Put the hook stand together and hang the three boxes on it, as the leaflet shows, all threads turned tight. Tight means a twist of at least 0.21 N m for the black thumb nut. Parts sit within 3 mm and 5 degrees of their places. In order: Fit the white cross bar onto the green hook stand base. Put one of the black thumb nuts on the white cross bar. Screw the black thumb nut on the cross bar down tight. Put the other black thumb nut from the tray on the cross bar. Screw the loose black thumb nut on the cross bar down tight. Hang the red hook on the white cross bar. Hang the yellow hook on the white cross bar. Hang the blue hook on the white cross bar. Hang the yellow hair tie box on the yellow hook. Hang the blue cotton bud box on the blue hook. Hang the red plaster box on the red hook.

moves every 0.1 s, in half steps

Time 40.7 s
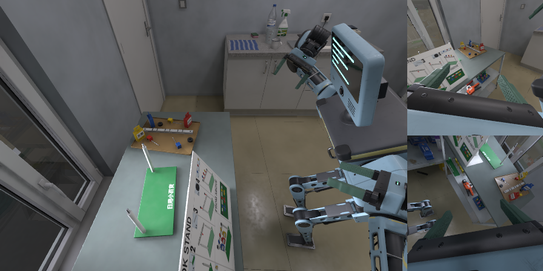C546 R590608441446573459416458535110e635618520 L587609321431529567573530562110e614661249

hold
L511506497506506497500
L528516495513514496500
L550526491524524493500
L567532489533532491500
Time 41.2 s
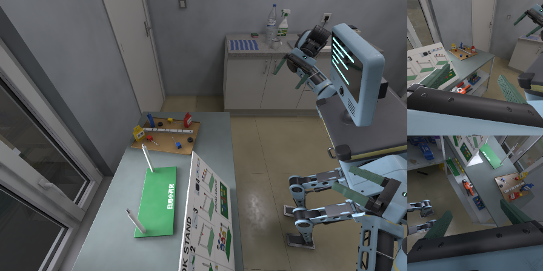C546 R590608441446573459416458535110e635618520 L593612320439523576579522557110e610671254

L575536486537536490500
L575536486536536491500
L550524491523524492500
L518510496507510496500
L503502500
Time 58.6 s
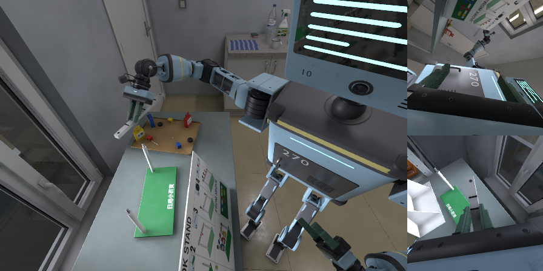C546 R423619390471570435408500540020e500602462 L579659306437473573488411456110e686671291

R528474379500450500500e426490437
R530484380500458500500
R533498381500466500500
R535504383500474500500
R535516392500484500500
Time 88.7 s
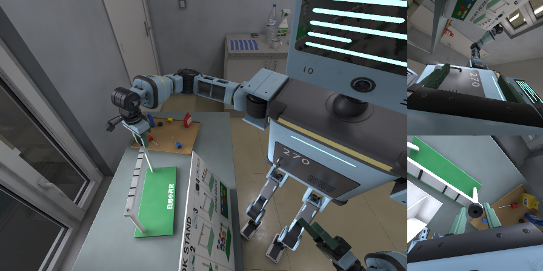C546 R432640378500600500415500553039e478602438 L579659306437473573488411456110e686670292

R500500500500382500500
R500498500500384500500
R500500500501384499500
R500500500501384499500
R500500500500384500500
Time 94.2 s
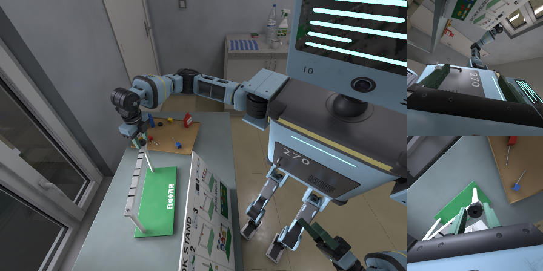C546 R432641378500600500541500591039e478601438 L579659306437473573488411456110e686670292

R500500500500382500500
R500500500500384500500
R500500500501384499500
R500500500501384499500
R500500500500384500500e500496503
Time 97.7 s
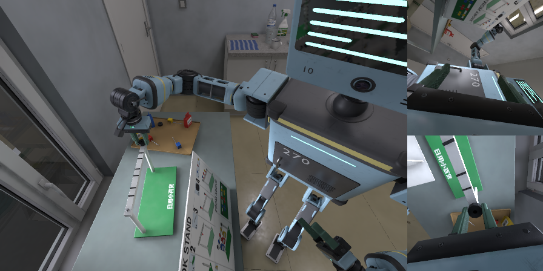C546 R432641378501600500401501514029e478602438 L579659306437473573488411456110e686670292

R500500500500618503500
R500500500500616503500e500494503
R500500500500616503500
R500500500501616501500
R500500500500618500500
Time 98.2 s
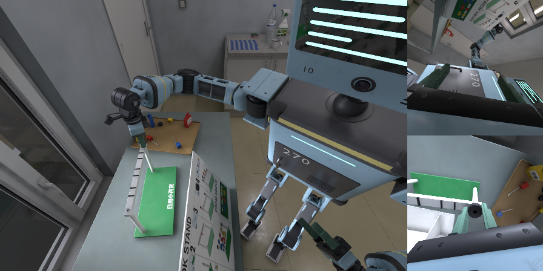C546 R432641378500600500468500595029e478602438 L579659306437473573488411456110e686670292

R500500500500618500500
R500500500500616500500
R500500500500616500500
R500500500499616501500
R500500500499618501500
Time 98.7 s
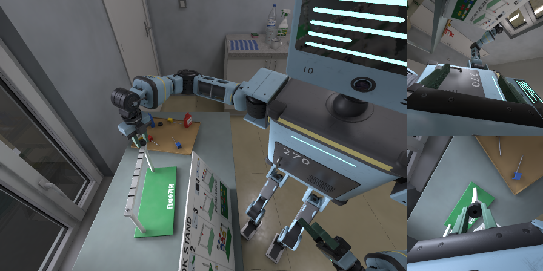C546 R432641378500600500571500571029e478602438 L579659306437473573488411456110e686670292

R500500500499616501500
R500500500499616501500e500496503
R500500500500608503500
R500500500500568503500
R500500500500524503500
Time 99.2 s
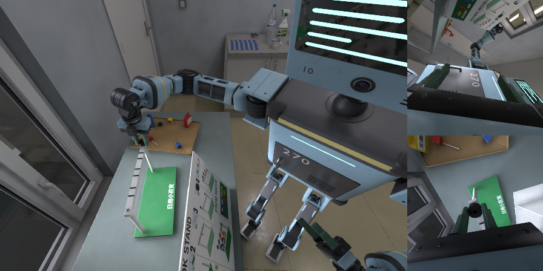C546 R432641378500600500599500484029e478602438 L579659306437473573488411456110e686670292

hold
hold
R500500500501488501510
R500500500501474501500
R500500500501462501500
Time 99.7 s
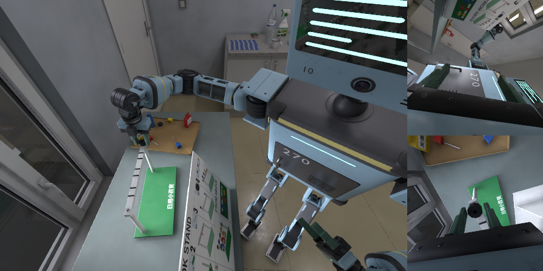C546 R432641378500600500600500492039e478602438 L579659306437473573488411456110e686670292

R500500500500450500500
R500500500500424500500
R500500500500398500500
R500500500500386500500
R500500500500384500500
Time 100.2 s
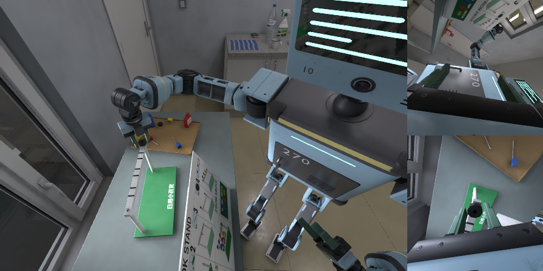C546 R432641378500600500576500565039e478602438 L579659306437473573488411456110e686670292

R500500500501384499500
R500500500501384499500e499494501
R499500499500384500500
R499500501500384500500
R501502501500382500500
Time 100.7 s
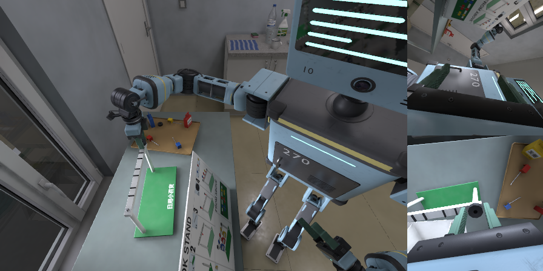C546 R432641378500600500477500597039e478601438 L579659306437473573488411456110e686670292

R500500500500382500500
R500498500501382501500
R500500500503384500500
R500500500501384499500
R499500499501384499500
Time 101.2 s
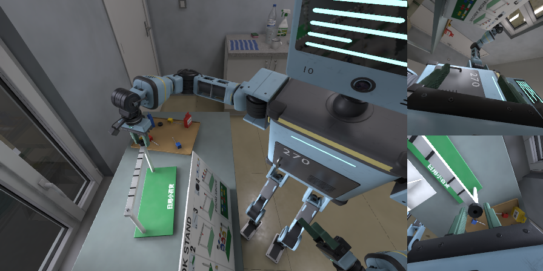C546 R432641378500600500403500523039e478602438 L579659306437473573488411456110e686670292

R500500500500384500500
R500502500500384500500
R500500500501384499500
R500500500501384499500
R500500500501384499500
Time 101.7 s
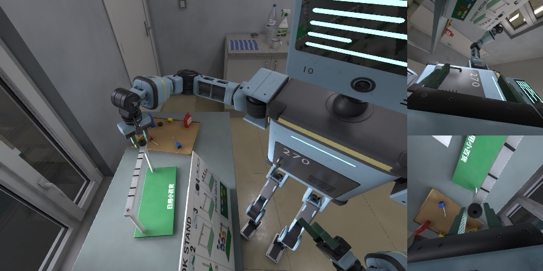C546 R432641378500600500428500431039e478602438 L579659306437473573488411456110e686670292

R500500500500392500500e500494503
R500500500500432500500
hold
hold
hold
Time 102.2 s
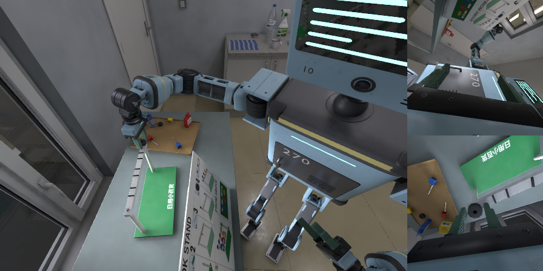C546 R432641378500600500482500402039e478602438 L579659306437473573488411456110e686670292

R500500500500514500461
R500500500500532500500
R500500500500560500500
R500500500500586500500
R500500500499602501500
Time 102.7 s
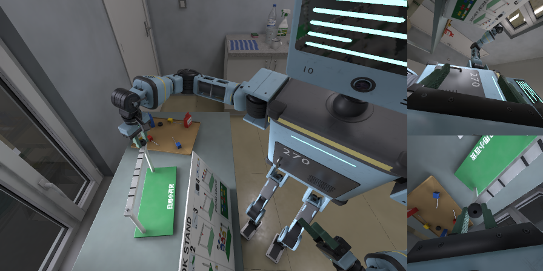C546 R432641378500600500450500413030e478602438 L579659306437473573488411456110e686670292

R500500500499612501500
R500500500499616501500
R500500500499618501500
R500500500499616501500
R500500500499616501500
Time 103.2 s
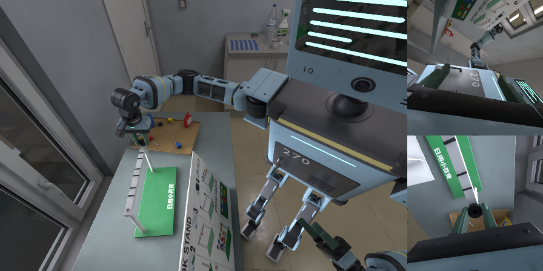C546 R432641378500600500401500512029e478602438 L579659306437473573488411456110e686670292

R500500500499616501500
R500500500499618501500e499494501
R500500500500618500500
R500500500500616500500
R500500500499616501500
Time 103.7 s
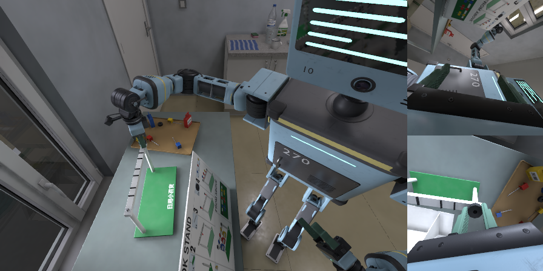C546 R432641378500600500466500594029e478602438 L579659306437473573488411456110e686670292

R500500500499616501500
R500500500499618501500
R500500500500616500500
R500500500500616500500
R500500500499610501500
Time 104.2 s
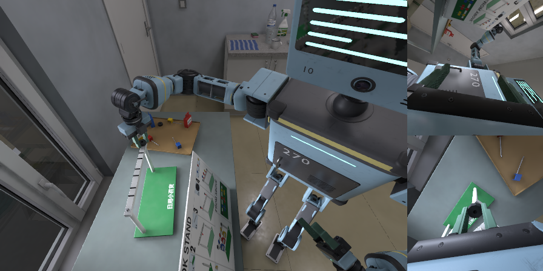C546 R432641378500600500569500572029e478602438 L579659306437473573488411456110e686670292

R500500500499568501500
hold
R500500500500508500500
hold
hold
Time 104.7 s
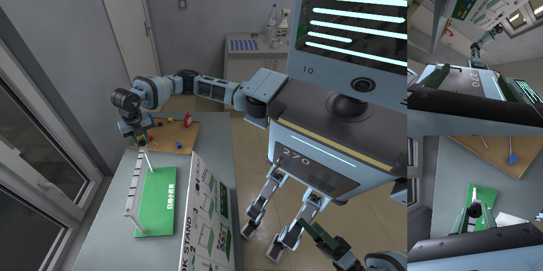C546 R432641378500600500587500550029e478602438 L579659306437473573488411456110e686670292

R500500500500504500511
hold
hold
hold
hold
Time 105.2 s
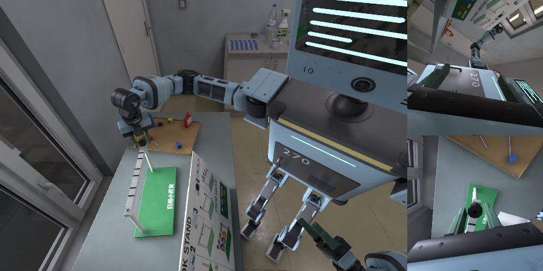C546 R432641378500600500588500548040e478602438 L579659306437473573488411456110e686670292

hold
R500476500
R503454506
R510458540500496500500
R518474580500492500500
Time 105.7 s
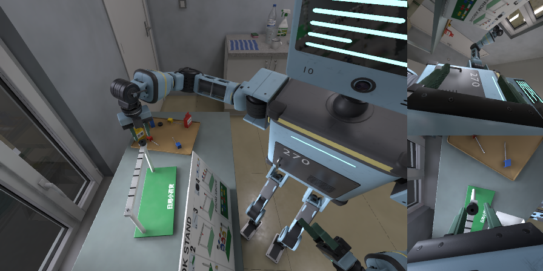C546 R433634382500600500587500549040e479601440 L579659306437473573488411456110e686670292

R520490608500484500500
R517502619500474500500e565484579
R510514618500464500500e569486570
R503524616500454500503e564490558
R499532615501442499500e558488547
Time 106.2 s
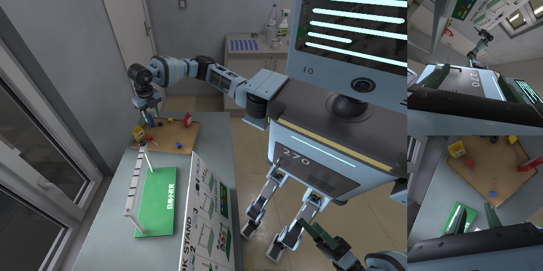C546 R436637416499600500566501575043e496596459 L579659306437473573488411456110e686670292

R493538612500434500505e549490537
R489546604501432499500e539494526
R485550600501430501500e529498519
R481560599501432501500
R478566596500438500500
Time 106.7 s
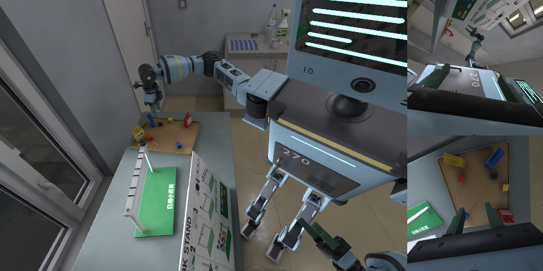C546 R433650442499600500514500599045e507595466 L579659306437473573488411456110e686670292

R475574587501448499500
R476578579500458500500
R476576565500468500500
R479572548501478501500e475522485
R485570528501486501500
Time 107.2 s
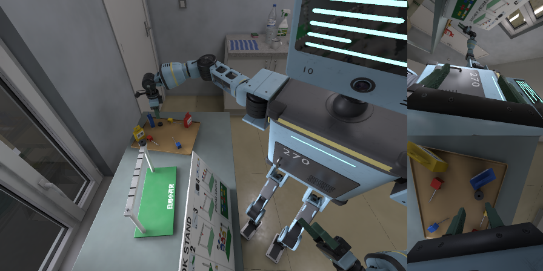C546 R426672463500600500477500597045e502598463 L579659306437473573488411456110e686670292

R491566511
R497554503500496500500
R500542500
R500528500
R500516500
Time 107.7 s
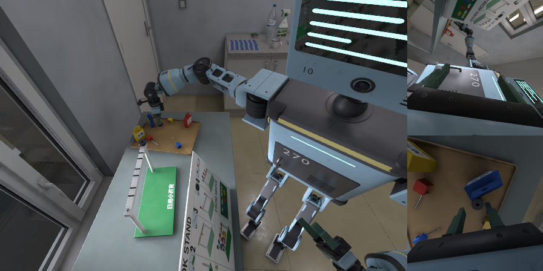C546 R426684464500600500475500597045e498601460 L579659306437473573488411456110e686670292

R499508499
hold
hold
hold
R500512506500502500500
R498526510
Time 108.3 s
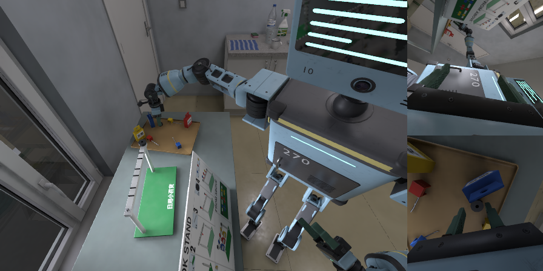C546 R426686464500600500476500597045e497601460 L579659306437473573488411456110e686670292

R498530507
R500526503
R500518500
R500510500
R500504500
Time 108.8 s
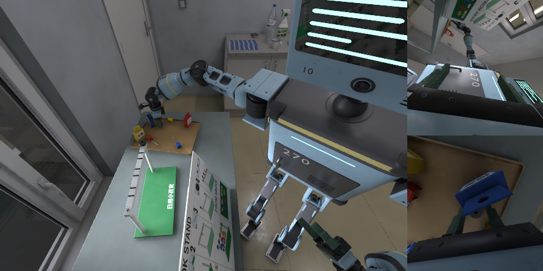C546 R425692465500600500476500597045e494602457 L579659306437473573488411456110e686670292

hold
hold
R500500500500500500460
R500500500500500500460
R500500500500500500462
hold
